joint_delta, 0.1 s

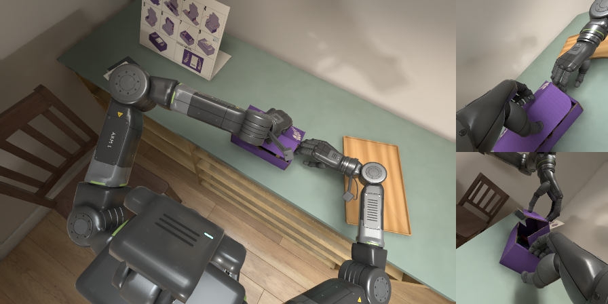R joints 75 42 -56 69 132 -71 -74, 582 -150 871, 4 54 -84, 4 84 54, 44, tips 15 17 125, 21 76 126, 4 76 125, -12 76 122, -27 78 110. L joints 123 19 -99 100 68 -68 73, 553 -31 968, 14 -4 -99, -95 27 -14, 50, tips 15 -14 125, 21 -78 125, 4 -79 125, -13 -79 122, -27 -81 109. Torso joints 173. Base. Camera 158 -49 1602, 37 17 -91, 53 -85 5

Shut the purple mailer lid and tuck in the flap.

R501496491499490500505499t500500500i500499499m500497501r500500500l500500500 L490521479567370512591499t499499500i500500500m500500500r500500500l500500500 T499 B500500500
